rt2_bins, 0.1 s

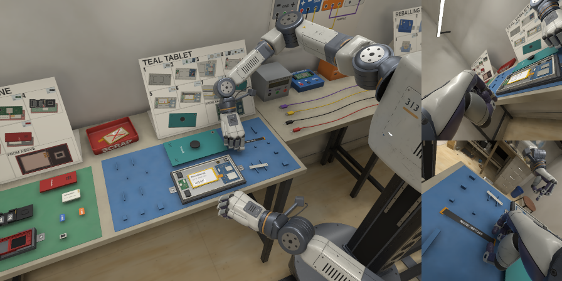R 383 -408 -4, 0 0 -100, 10 100 0, 10, tips 17 29 106, 18 65 107, 6 43 74, -10 40 66, -22 39 60. L 548 -147 53, 35 -55 -76, -41 65 -65, 0, tips 21 -44 80, 17 -48 125, 6 -43 74, -10 -41 66, -22 -39 60. Base. Camera 768 273 772, -28 -67 -69, -92 39 0

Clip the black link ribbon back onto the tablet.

0 128 128 128 128 128 128 245 128 130 128 128 126 128 128 128 128 128 128 128 128 128 128 128 128 128 128 128 128 255 128 128 128 128 128 128 128 128 128 128 128 128 128 128 128 128 128 128
